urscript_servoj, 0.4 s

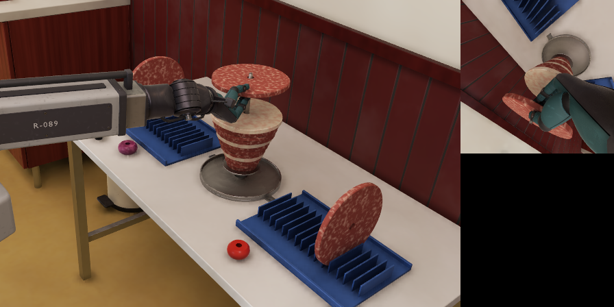R joints 31 87 28 50 -30 123, 703 -301 310, 96 -9 26, 26 -6 -96, 8, tips 13 33 122, 19 56 121, 4 57 122, -13 57 119, -27 65 107. Torso joints 632. Base. Camera -418 -869 886, 76 40 -52, 51 -86 7
servoj([0.5415, 1.5164, 0.028, 0.8684, -0.5261, 2.1469])
rq_move(232)
set_thumb([0.013, 0.033, 0.122])
set_index([0.019, 0.056, 0.121])
set_middle([0.004, 0.057, 0.122])
set_ring([-0.013, 0.057, 0.119])
set_little([-0.027, 0.065, 0.107])
set_torso([0.632])
set_base([0.000, 0.000, 0.0000])

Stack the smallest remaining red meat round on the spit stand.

servoj([0.5324, 1.5068, 0.035, 0.6879, -0.5855, 2.3098])
rq_move(255)
set_thumb([0.022, 0.070, 0.101])
set_index([0.020, 0.038, 0.114])
set_middle([0.004, 0.049, 0.119])
set_ring([-0.013, 0.056, 0.119])
set_base([0.000, 0.000, 0.0001])
